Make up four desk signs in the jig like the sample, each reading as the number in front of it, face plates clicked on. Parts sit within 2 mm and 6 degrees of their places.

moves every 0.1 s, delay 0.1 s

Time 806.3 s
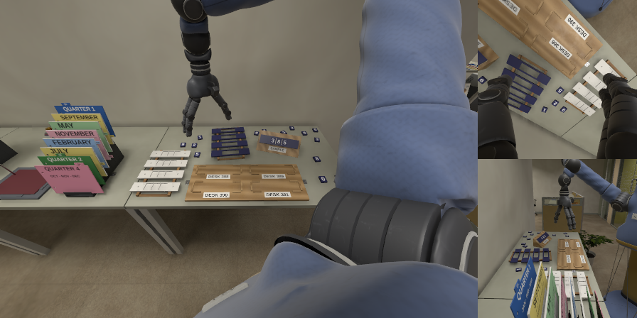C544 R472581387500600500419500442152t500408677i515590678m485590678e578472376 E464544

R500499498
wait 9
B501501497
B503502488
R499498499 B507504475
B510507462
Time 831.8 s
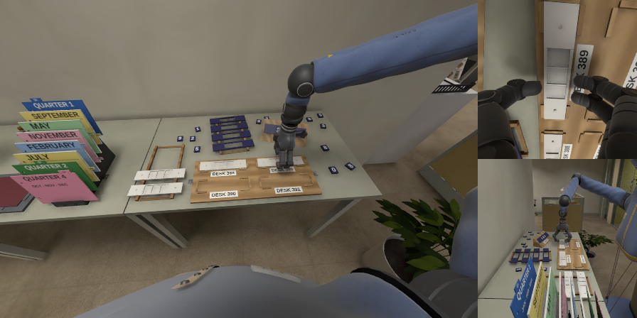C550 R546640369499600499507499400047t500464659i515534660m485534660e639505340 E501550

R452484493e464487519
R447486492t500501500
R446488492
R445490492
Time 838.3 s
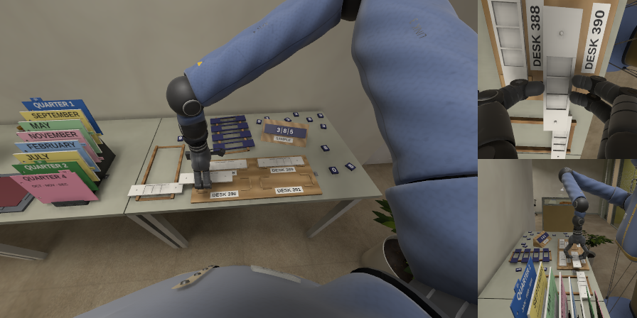C550 R473637341499600500507500400040t500468659i515531660m485531660e566501365 E501550

R535509492e531506500
R524509494e521507500
R516508496e514507501
R508505498e508505501
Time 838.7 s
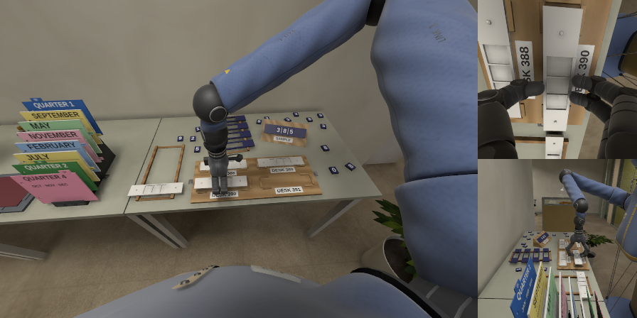C550 R485641338499600500507500400040t500468659i515531660m485531660e576504365 E501550

hold
R500499499
hold
hold
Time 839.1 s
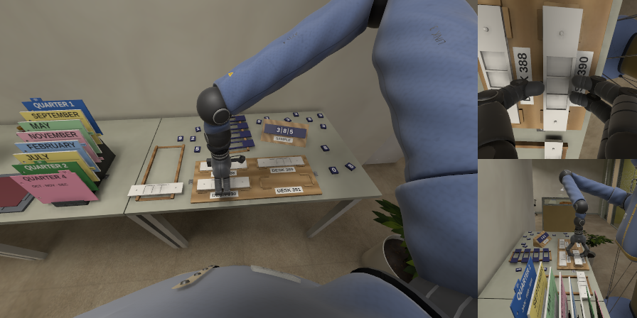C550 R486642338500600500507500400040t500468659i515531660m485531660e576504365 E501550

hold
hold
R498499499
R497499499
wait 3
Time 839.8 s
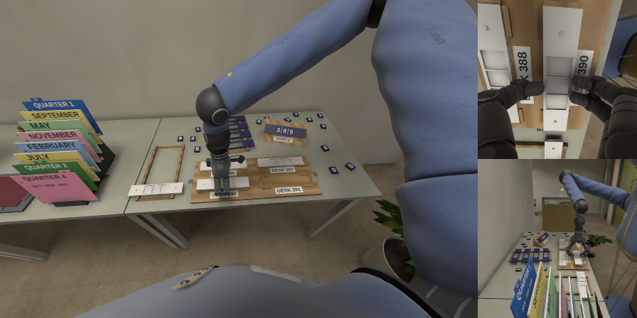C550 R485642338500600500507500400040t500468659i515531660m485531660e576504366 E501550

R501502500
R502505501
R501507500
R500505499
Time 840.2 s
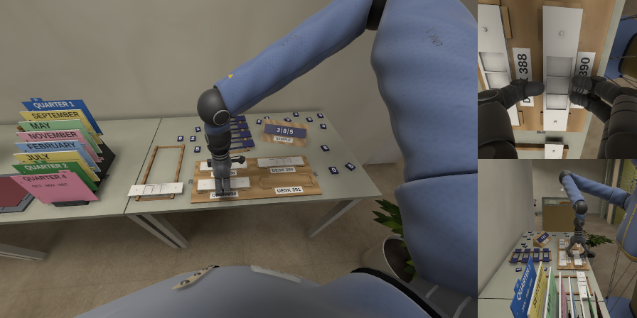C550 R486644339500600500507500400040t500468659i515531660m485531660e576506366 E501550

R499504499
R499502499
R499501499
hold
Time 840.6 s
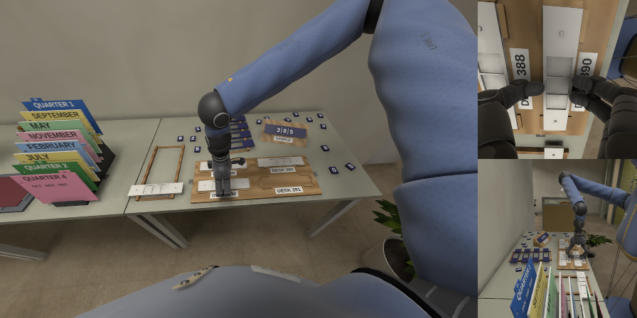C550 R486645339500600500507500400040t500468659i515531660m485531660e576507367 E501550

hold
Rt500503499i500497499m500497499
R499498499t500500499i500499500m500500501
R499497499t500498500i500502500m500502500
R499496499t500497500i500503500m500503500
R499491499t500497500
R496487499
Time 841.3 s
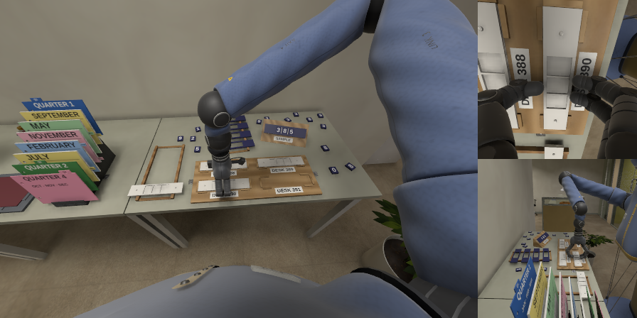C550 R486644339500600500507500400044t500466659i515533660m485533661e576506366 E501550

R486482498
R473480497e478485497
R459480496
R450483495
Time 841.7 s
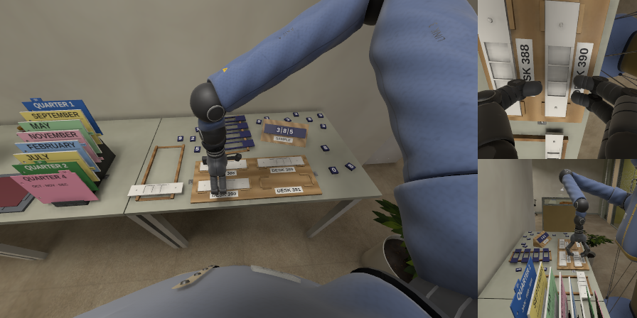C550 R478637338500600500507500400046t500465659i515534660m485534661e567500365 E501550

R446487494
R444490495e451499499
R444494495e450500497
R444496494e450503496
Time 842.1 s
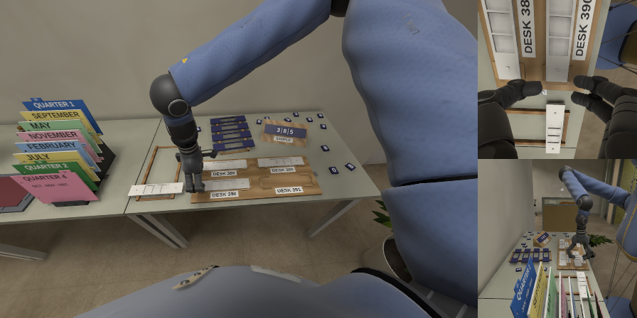C550 R459633337500600500507500400046t500465659i515534660m485534661e552499365 E501550

R444500494e450506495
R444502495e451508494
R447504495e455510494
R452506495e458511493
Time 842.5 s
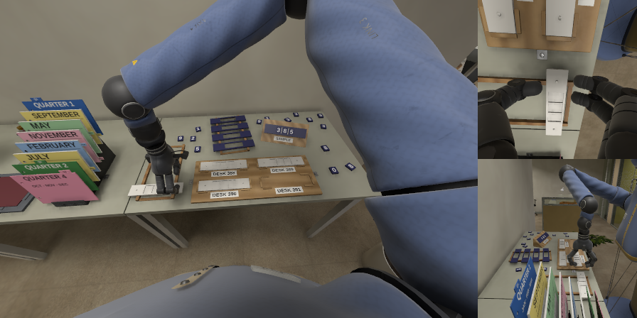C550 R433633334501600499507499400046t500465659i515534660m485534661e525501361 E501550

R460508496
R469509497
R480508498500500501500
R488506498
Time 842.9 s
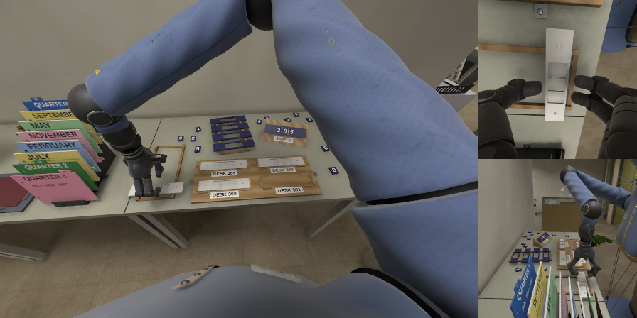C550 R418637333501600499507499400046t500465659i515534660m485534661e513506359 E501550

R495502498
R498500499
hold
hold
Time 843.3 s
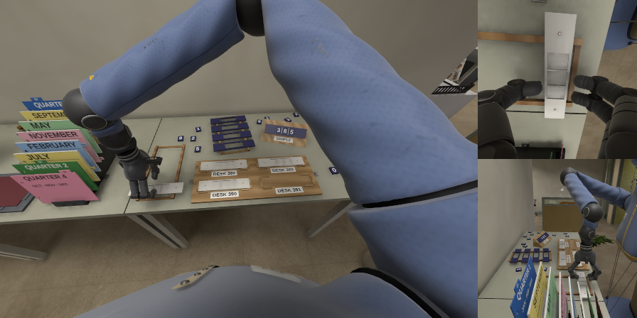C550 R416638333500600499507499400046t500465659i515534660m485534661e511507359 E501550

hold
hold
R501499499
R502498499
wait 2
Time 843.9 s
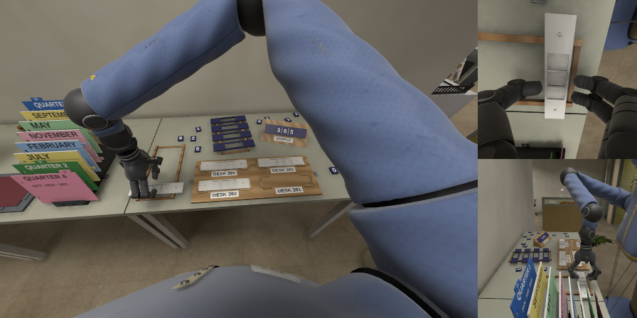C550 R416638333500600499507499400046t500465659i515534660m485534661e512507359 E501550

hold
R500509500
R500518500
R500518500
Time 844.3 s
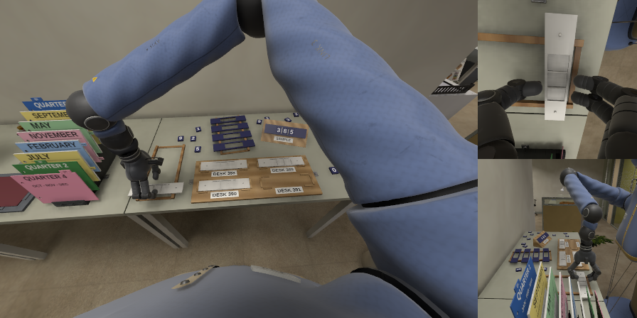C550 R416640333500600499507499400046t500465659i515534660m485534661e512507359 E501550

R500512500
R500507499
R500504498
R500501499
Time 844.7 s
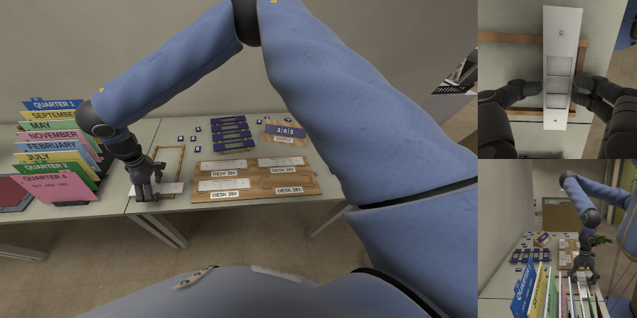C550 R416646333500600499507499400046t500465659i515534660m485534661e510512360 E501550

hold
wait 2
Rt500504500i500495500m500496500
hold
Ri500495500m500495500
